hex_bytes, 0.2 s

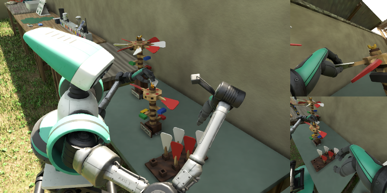R 182 493 723, -37 91 20, 48 0 88, 24, tips 15 27 124, 24 66 125, 7 66 125, -9 40 66, -21 39 59. L 24 638 1357, 77 37 -52, -48 87 -9, 0, tips 15 -38 124, 23 -51 125, 6 -53 125, -10 -43 55, -22 -42 51. Base. Camera 1629, -1 48 88, 100 3 0

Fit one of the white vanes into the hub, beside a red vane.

800800800800800800BF480080080080080080080080080080080080080080080083980D81B800800800FFF800800800800800800800800800800800800800800800800800800
